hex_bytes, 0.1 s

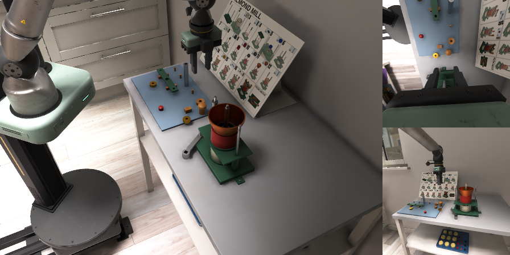R 24 591 855, 0 100 0, 90 0 44, 36. Camera 806, -1 71 71, 100 1 0

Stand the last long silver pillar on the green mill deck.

92E83185A800800800ABC
